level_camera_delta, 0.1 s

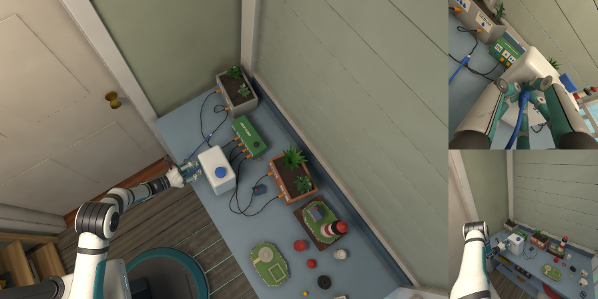R -169 1305 361, 85 23 48, 45 17 -88, 10, tips 0 -12 145, 15 -5 143, 5 14 146, -7 10 143, -9 -5 143. Base. Camera 1474, -4 95 32, 100 4 0

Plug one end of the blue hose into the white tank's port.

R504500499488501493504t500523483i474509479m486467472r517481481l525510479 B500500500
